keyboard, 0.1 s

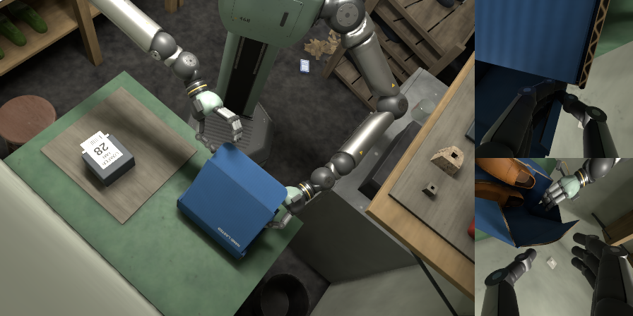R 118 906 449, 51 34 -79, 77 -59 24, 57, tips 0 -38 145, 23 39 147, 0 37 146, -23 37 147. L 263 1070 273, -81 21 -55, 58 13 -81, 0, tips 0 13 144, 23 11 141, 0 -2 147, -23 -1 147. Base. Camera 1197, 16 90 40, 99 -17 0

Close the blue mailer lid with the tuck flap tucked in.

R> d3 r4 s6 i1 q2 j3
